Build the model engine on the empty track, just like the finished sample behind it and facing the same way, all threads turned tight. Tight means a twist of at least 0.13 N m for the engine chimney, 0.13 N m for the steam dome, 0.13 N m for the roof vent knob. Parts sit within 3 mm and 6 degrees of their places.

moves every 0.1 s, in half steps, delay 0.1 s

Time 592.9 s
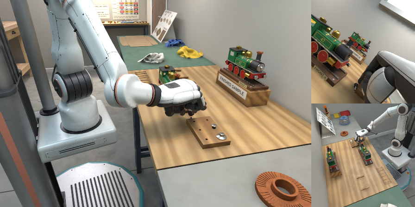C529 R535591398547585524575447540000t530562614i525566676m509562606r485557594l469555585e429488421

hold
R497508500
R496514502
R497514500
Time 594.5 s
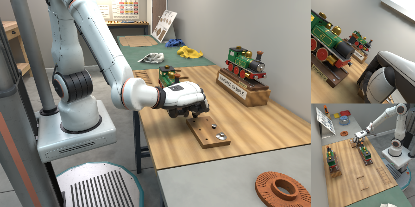C529 R539595401547585524575447540000t530563614i524570677m509562606r485557594l469555585e431488419

hold
Ri500498499
R500502500
Ri500499500
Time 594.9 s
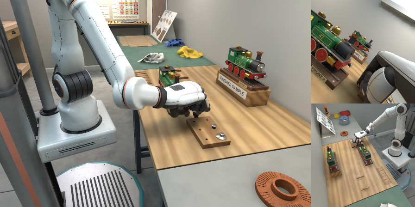C529 R540594401547585524575447540000t530563614i524569677m509562606r485557594l469555585e431488419

R503502503i500501501
R507502504i500500501
R510502506i500497499
R512502507
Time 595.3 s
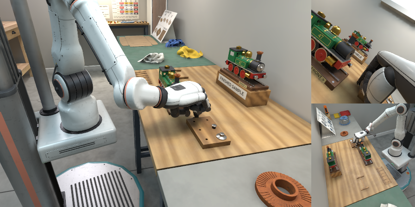C529 R541595402547585524575447540000t530563614i524570677m509562606r485557594l469555585e432488419

R515502510i501496499
R518502510
R519502511
R521504512
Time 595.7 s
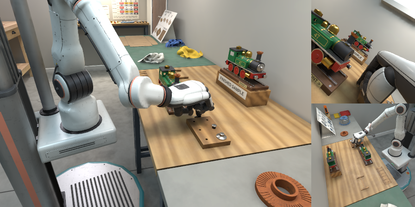C529 R544594403547585524575447540000t530563614i525566676m509562606r485557594l469555585e433488418

R521504512
R519504511i499501500
R519504511
R519504511
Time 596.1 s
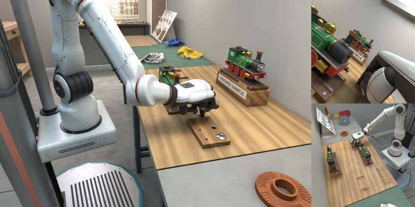C529 R549594406547585524575447540000t530562614i525566676m509562606r485557594l469555585e435488417

R515504510i499502501
R514502509500500500500
R510498506
R509498505i500501500
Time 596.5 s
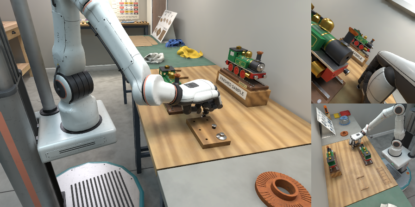C529 R552595408547585524575447540000t530563614i524568677m509562606r485557594l469555585e437489417

hold
R502498501
R500496500i500499500
R498496499i500500501
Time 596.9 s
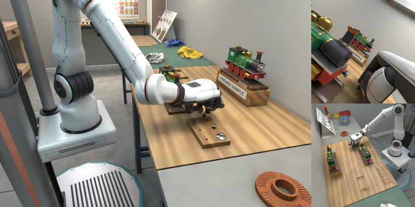C529 R553595408547585524575447540000t530563614i525568677m509562606r485557594l469555585e437489417

R497494500
R497492500
R497488500
R497484497
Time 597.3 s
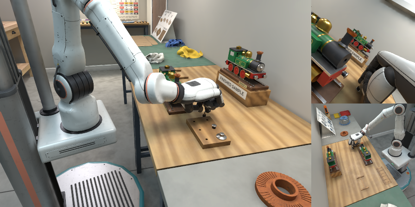C529 R553593408547585524575447540000t530563614i525567677m509562606r485557594l469555585e436488418

R498476499
R500470500
R499480502
hold
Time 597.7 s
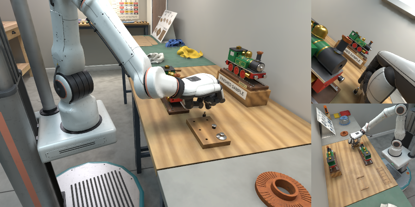C529 R553589408547585524575447540000t530563614i525567677m509562606r485557594l469555585e433488419

hold
hold
R500496500501502506500
R500492500503506513500
R500488500503510518500
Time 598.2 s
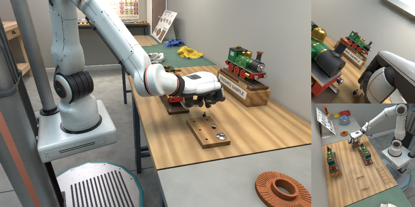C529 R553588408545586524577449539000t530563614i525567677m509562606r485557594l469555585e432488420

R500486497505514522500
R500484497505514525500
R498486499505512522500
R501488498502510517500
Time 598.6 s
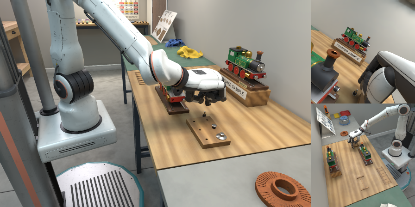C529 R552586408533591524587460530000t530563614i525567677m509562606r485557594l469555585e429488423

R500492500501506511500
R500496500501504506500
hold
hold
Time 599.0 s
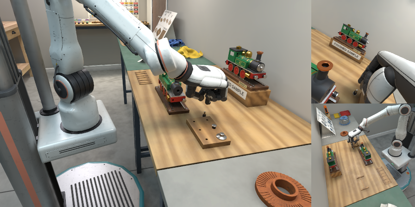C529 R552584407526594524592469524000t530563614i525567677m509562606r485557594l469555585e427487424

hold
hold
Rt500501503i499505502
Rt499498525i497523506
Rt496474553i496551505
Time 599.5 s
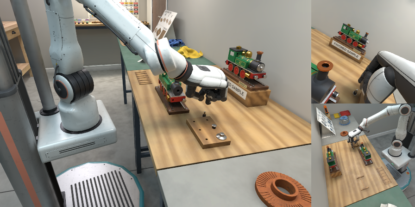C529 R552585407526594524592468525000t529563617i524571678m509562606r485557594l469555585e427487424

Rt494441556i498563500l501500500
Rt494429531i500556494
Rt496450506
Rt498479498i500514496l501500500
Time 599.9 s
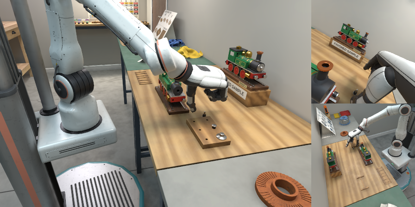C529 R552585407526594524592468525082t523498678i522639679m509562606r485557594l469555585e427487424

Rt500493498
hold
hold
Rt499499500
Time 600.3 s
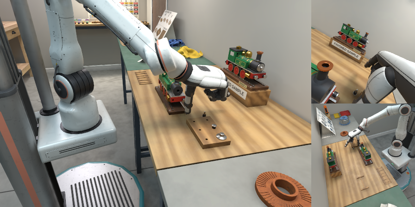C529 R552585407526594524592468525098t522485675i521646677m509562606r485557594l470555585e427487424

hold
Rt500509502i500497501
R498502499501502506500t500515501i500491501
R498508499503506513500t500515501i500488501
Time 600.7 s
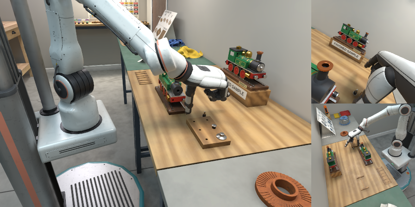C529 R552585407525594524592469524092t522490677i521644678m509562606r485557594l470555585e427487424

R501510498504508514500t500511500i500489500
R501510498503510515500t500511500i500489500
R500510497503510518500t500512500i500489500
R500512497504510517500t500511500i500489500
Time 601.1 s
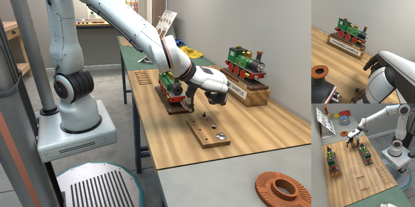C529 R551587407516596525596479518066t522507677i522627678m509562606r485557594l470555585e429488423

R501512498503508515500t500510500i500489500
R500514500502508517500t500509497i500489496
R500520500503508513500t500509492i500489488
R498526499502504507500t500509484i501488480
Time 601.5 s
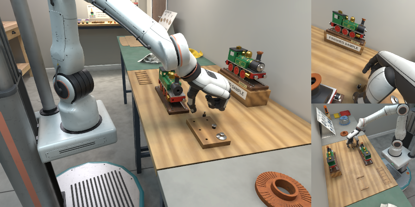C529 R551591407505596527599492510041t522523673i522609673m509562606r485557594l470555585e433488421

R498518499500502503500t500506487i502489484
Rt500503492i502490492
Rt502507493i502490498
Rt502512494i501494499
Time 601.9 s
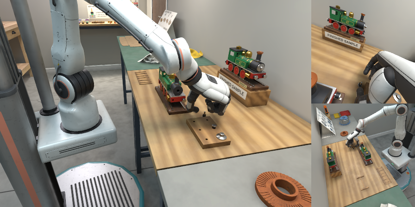C529 R551594406504596528599493509028t522529660i524596657m509562606r485557594l470555585e434488420

Ri501495500
Rt501507499i500497500
hold
hold
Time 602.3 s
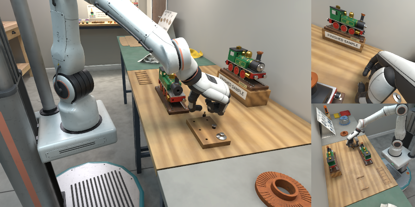C529 R551594406504596528599493509012t524542655i525590657m509562606r485557594l470555585e434488421

Rt500502500
hold
R499502502t500497500
R497516500499500502500t500500499i500496499m500500498r500500498l501500499
R497528500t500501500i500499500m500500499r501500500l501500500
R500528500t500504499i500498499r500500499
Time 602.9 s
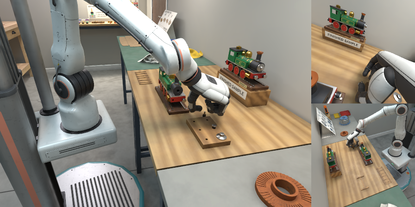C529 R551595406503596527599494509012t524542655i525589657m509562605r485557594l470555584e434488420

R500520500t500501500i500501500m500500501r500500501
R498518499
R497516500
R499510502
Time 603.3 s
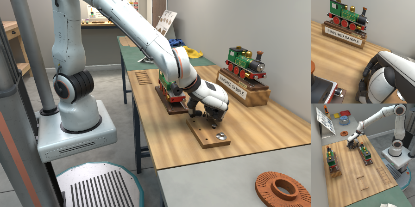C529 R551601406503596527599494509010t524544654i525589656m509562605r486557594l470555584e437488419

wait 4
Rt500501500
R499498502
hold
hold
hold
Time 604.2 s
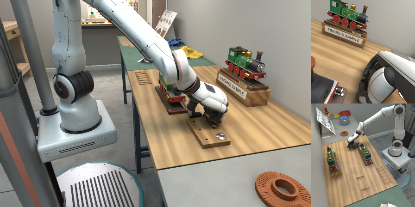C529 R551602407503596527599494509009t524545654i525589656m509562605r486557594l470555585e438489419

R499500502
hold
R500500500
Rt500499500
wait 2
Rt500504500i500495500
hold
Rt500504500i501495500
Rt500503500i501495500
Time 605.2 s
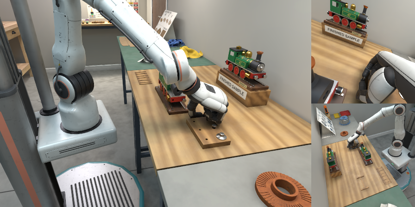C529 R551602407503596527599494509004t525548654i525585657m509562605r486557594l470555585e438489419

Ri501495500
Rt500503500i500495500
Rt500499500i500499500
Rt500501499i500498498m500500499r500500498l500501499
